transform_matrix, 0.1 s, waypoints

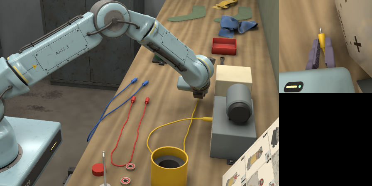R 616 460 892, 9 66 -74, 99 -13 0, 12. Base. Camera 646 -799 1551, -18 87 -47, 98 20 0
matrix: 0.093 0.992 0.085 0.616 0.737 -0.126 0.664 0.460 0.669 0.001 -0.743 0.892; gripper: 0.012
base: 0.000 0.000 0.000

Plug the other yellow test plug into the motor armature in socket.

matrix: 0.182 0.969 0.165 0.611 0.720 -0.246 0.648 0.453 0.669 0.001 -0.743 0.935; gripper: 0.000
